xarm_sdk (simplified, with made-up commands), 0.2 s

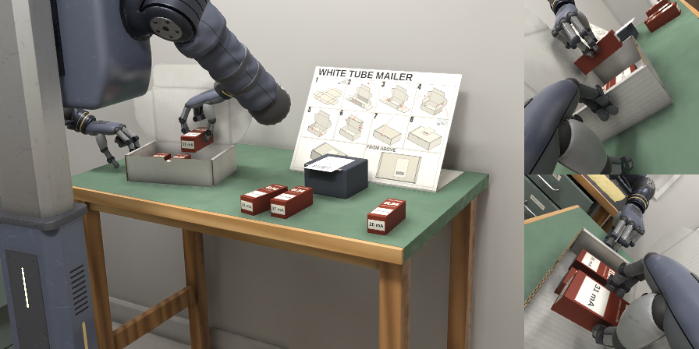R 516 34 918, -2 18 -98, -12 98 18, 37, tips 15 19 125, 23 71 126, 6 71 125, -10 43 56, -22 42 51. L 481 253 842, 9 -45 -89, -17 87 -46, 52, tips 15 -13 125, 24 -80 125, 6 -80 125, -9 -40 66, -21 -39 60. Base. Camera -1080 -984 1355, 85 44 -28, 45 -89 -4
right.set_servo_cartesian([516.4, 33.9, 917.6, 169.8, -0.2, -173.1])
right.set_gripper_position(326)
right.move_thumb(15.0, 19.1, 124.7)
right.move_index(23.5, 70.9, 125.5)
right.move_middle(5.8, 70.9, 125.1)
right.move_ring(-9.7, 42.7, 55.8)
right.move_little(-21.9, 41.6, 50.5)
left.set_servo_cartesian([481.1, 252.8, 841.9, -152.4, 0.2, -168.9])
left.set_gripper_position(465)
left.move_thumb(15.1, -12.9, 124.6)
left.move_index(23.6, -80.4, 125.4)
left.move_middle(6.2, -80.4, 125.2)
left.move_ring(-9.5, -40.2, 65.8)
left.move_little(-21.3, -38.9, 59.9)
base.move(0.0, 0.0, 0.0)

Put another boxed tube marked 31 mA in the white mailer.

right.set_servo_cartesian([517.1, 41.7, 887.9, 169.7, 0.0, -173.3])
right.set_gripper_position(195)
right.move_thumb(15.9, 31.9, 122.6)
right.move_index(22.8, 64.4, 124.4)
right.move_middle(6.1, 65.3, 123.8)
right.move_ring(-10.2, 42.3, 56.0)
right.move_little(-21.4, 41.1, 50.8)
left.set_servo_cartesian([481.3, 252.6, 841.9, -152.4, 0.2, -168.9])
left.set_gripper_position(464)
left.move_thumb(15.0, -13.2, 124.6)
left.move_index(23.5, -80.6, 125.4)
left.move_middle(6.1, -79.9, 125.2)
left.move_ring(-9.5, -39.8, 65.5)
left.move_little(-21.1, -38.8, 59.9)
